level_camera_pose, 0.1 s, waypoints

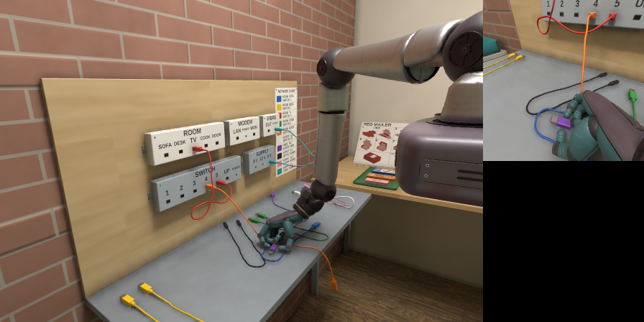R 77 458 735, -25 83 -50, -90 0 44, 12, tips 18 28 106, 17 66 107, 6 44 74, -10 41 66, -22 39 60. Base. Camera 1278, -1 24 97, 100 4 0
R519614434475583450410500544012t500500500i500500500m500500500r500500500l500500500 B500500500

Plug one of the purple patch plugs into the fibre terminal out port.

R519615435479582447407500537012m500499500r501500501l501500500
